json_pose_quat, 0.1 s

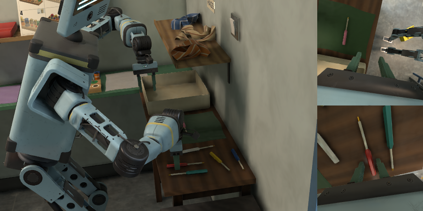R 436 -218 14, 1 0 -100, -8 -100 0, 35. L 376 163 180, 1 -31 -95, -100 -1 -1, 51. Base. Camera 254 -1623 994, 8 89 -45, 99 -13 -8
{"right": {"position": [0.436, -0.218, 0.014], "rotation": [0.001, -0.999, 0.039, -0.006], "gripper": 0.035}, "left": {"position": [0.376, 0.163, 0.180], "rotation": [0.109, 0.700, -0.696, 0.114], "gripper": 0.051}, "base": [0.000, 0.000, 0.000]}

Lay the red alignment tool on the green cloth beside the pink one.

{"right": {"position": [0.437, -0.219, 0.014], "rotation": [0.001, -0.999, 0.034, -0.002]}, "base": [0.000, 0.000, 0.001]}
